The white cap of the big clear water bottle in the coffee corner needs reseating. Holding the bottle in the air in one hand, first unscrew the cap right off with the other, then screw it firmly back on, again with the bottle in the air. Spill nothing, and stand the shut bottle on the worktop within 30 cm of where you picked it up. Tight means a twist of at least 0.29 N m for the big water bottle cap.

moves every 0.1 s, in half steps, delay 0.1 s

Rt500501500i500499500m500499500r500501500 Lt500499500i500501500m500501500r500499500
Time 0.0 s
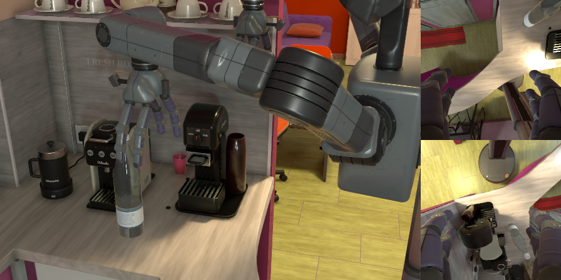C524 R531608621500600500458500409151t522413676i522587676m478587676r478413676e618560682 L467621522500600500542500591151t522588676i522412676m478412676r478588676e538563443

R496502498500508500500t500509500i500491500m500491500r500509500 L494508502502500503500t500491500i500509500m500509500r500491500
R488504494500520500500t500512500i500488500m500488500r500512500 L485522504506500505500t500488500i500512500m500512500r500488500
R477506490500532500500t500511500i500489500m500489500r500511500 L474540505512502509500t500489500i500511500m500511500r500489500
R467510487502546499500t500507499i500490499m500490499r500510499e480478480 L463558508514502512500t500492500i500504500m500504500r500496500
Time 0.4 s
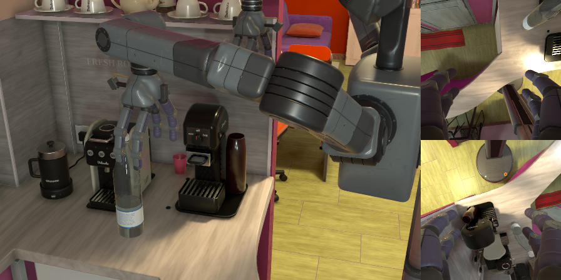C524 R529608620500600500452500412138t522421676i522579676m478579676r478421676e617560681 L466623523498600502542499591139t522579676i522421676m478421676r478579676e537565442

R459514483500562500500t500505500i500489500m500489500r500511500e475470471 L453576511518504517500i500504500m500504500r500496500
R451516479500574500500t500505500i500489500m500489500r500511500e469468466 L445592514523506523500t500503501i500507501m500507501r500493501
R447516478500580500500t500507500i500488500m500488500r500512500e465468461 L443602518525506526500t500491503i500526502m500526502r500474502
R446516479501582502500t500508500i500489500m500489500r500511500e465468458 L446604524525506529500t500499500i500501500m500501500r500499500
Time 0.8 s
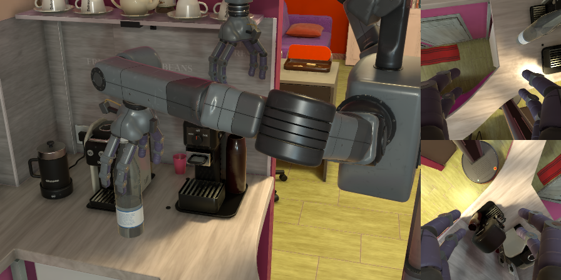C524 R519612616501600500414501450114t522431676i522564676m478564676r478436676e611554675 L454642526484597518546491588124t522574677i522430677m478430677r478570677e535576436

R447518480501582502500t500508500i500489500m500489500r500511500e467468457 L452604529524508532500t500487500i500516500m500516500r500484500
R449518479500582503500t500508500i500488500m500488500r500512500e466470456 L457606536526508533500t500503498i500488498m500488498r500512498
R449516479500582503500t500509500i500488500m500488500r500512500e457488467 L463608544527510535500e505596481
R447516480500582503500t500509500i500488500m500488500r500512500e455496471 L470606553527512538500e504574489
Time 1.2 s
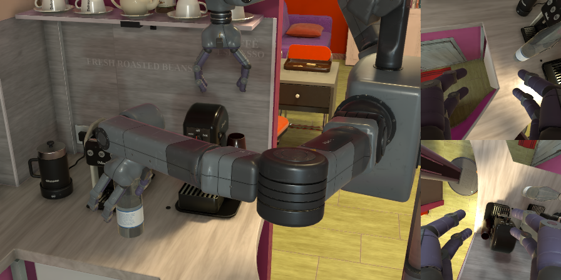C524 R509615612501600500400501503092t522440676i522551676m478551676r478448676e602546665 L444663532467588535552486584104t522564677i522441677m478441677r478559677e534598429

R448518482498580501500t500509500i500488500m500488500r500512500e461490462 L480598563525512539500
R451516482500578500500t500510500i500495500m500495500r500505500 L491590567525512539500
R453516481501576502500t500512500i500495500m500495500r500505500e458500469 L501580570526512540500e514614505
R451516479501576502500t500512500e458504472 L511568577526512540500
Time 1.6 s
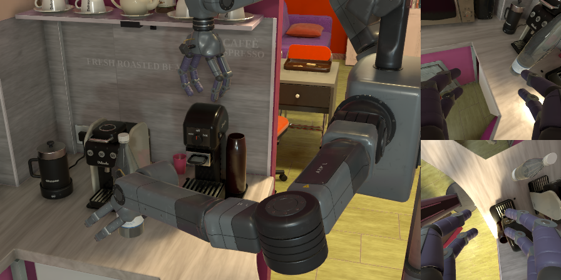C524 R497619608501600500421501561067t522452676i522538676m478538676r478462676e592544656 L438684546450568553564487576122t522570676i522429676m478429676r478571676e535618428

R451516479500578503500t500505499i500490498m500490498r500510498e460504468 L521556583526510540500
R453514481500576503500t500501500i500499500m500499500r500501500e459510473 L526540586527510538500
R455516484501572502500t500506499i500493499m500493499r500507499e463508468 L532530587527510535500
R458514485501566502500t500503501i500503501m500503501r500497501e465510471 L532518584526508533500
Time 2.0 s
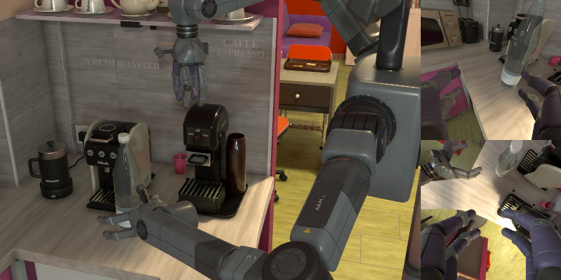C524 R486622603501600500469500595052t522461676i522532675m478532675r478468675e582546650 L442695564439539569573493568122t522570676i522429676m478429676r478571676e541646433

R462514484498562501500t500502500e465516481 L531510577524506532500
R467512487498554501500 L530500565522504526500
R473510491501544502500i500502500m500502500r500498500 L529496554517502519500
R481506492501532502500 L522494539514502515500
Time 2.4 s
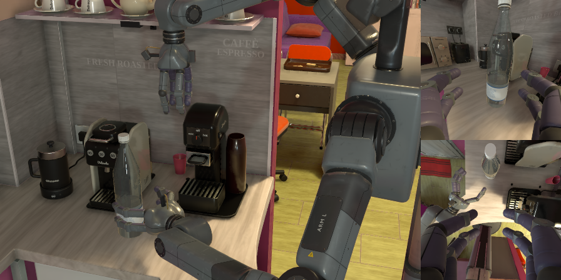C524 R477625600501600500516500599050t522465676i522534676m478534676r478466676e575549644 L448697581437511577577499564122t522570676i522429676m478429676r478571676e548667444

R487502493498522501500 L516494528510502510500
L508496514e497506510
R498502501501502502500 L501500504501500502500e494498502
hold
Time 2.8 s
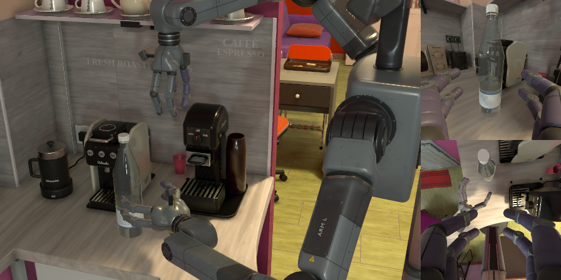C524 R473626598500600500534500594051t522465676i522535676m478535676r478465676e572549641 L452695587437500578578500563122t522570676i522429676m478429676r478571676e550673449

R500500500500500500500
hold
Lt500493500i500504500m500504500r500496500
L493500510t500492500i500505500m500505500r500495500
L481498522t500494500i500505500m500505500r500495500
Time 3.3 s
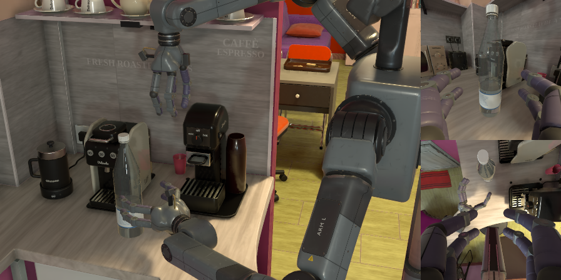C524 R473627598500600500534500594051t522465676i522535676m478535676r478465676e572549640 L452695588437500578578500563120t522569676i522430676m478430676r478570676e549673449

R501500502 L471498535t500499500i500505500m500505500r500495500
L465500542i500505500m500505500r500495500
L463498547i500505500m500505500r500495500
L463498547t500498500i500505500m500505500r500495500
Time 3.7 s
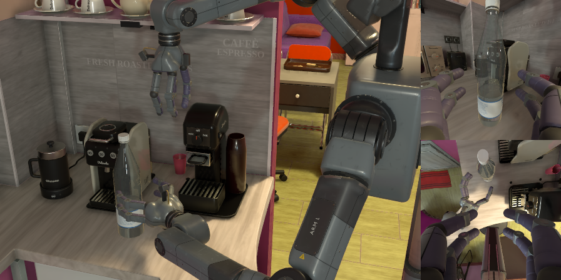C524 R473627598500600500534500594051t522465676i522535676m478535676r478465676e572549641 L446695595437500578578500563108t522564676i522436676m478436676r478564676e544676455

L468500540t500497499i500505500m500505500r500495500
L474500532t500496500i500505500m500505500r500495500
L483498523t500497500i500505500m500505500r500495500
L487498515t500497500i500505500m500505500r500495500
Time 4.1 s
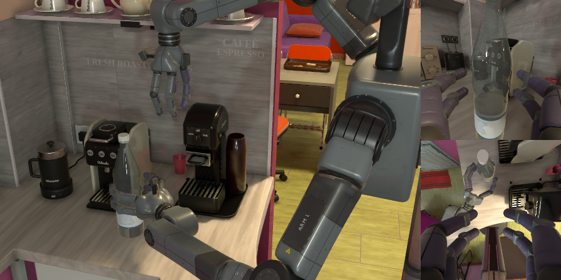C524 R473627598500600500534500594051t522465676i522535676m478535676r478465676e572549641 L438695604437500578578500563099t522561676i522442676m478442676r478558676e537678464

L493500508t500496500i500505500m500505500r500495500
Lt500496500i500505500m500505500r500495500
Lt500496500i500505500m500505500r500495500
Lt500496500i500505500m500505500r500495500
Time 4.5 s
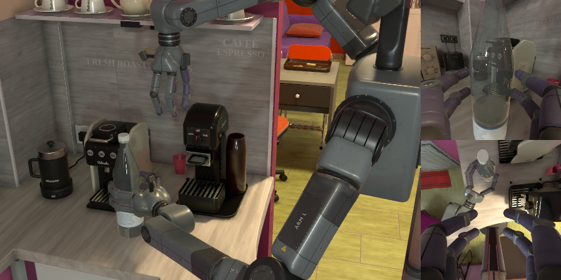C524 R473627598500600500534500594051t522465676i522535676m478535676r478465676e572549641 L436695606437500578578500563089t522556676i522448676m478448676r478552676e535678466

Lt500496500i500505500m500505500r500495500
Lt500495500i500500501m500501500r500500501
Lt500495500i500499500m500499500r500501500
Lt500495500
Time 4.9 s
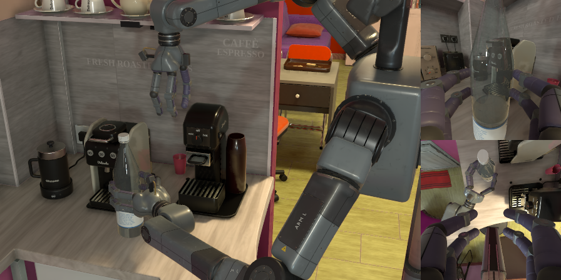C524 R473627598500600500534500594051t522465676i522535676m478535676r478465676e572549641 L436695606437500578578500563082t522551676i522450676m478451676r478550676e535678466

Lt500497500i500505500m500506500r500495500
Lt500489499i500519498m500519498r500482498
Lt500481497i500530495m500531495r500471495
Lt500478496i500533493m500534493r500468493
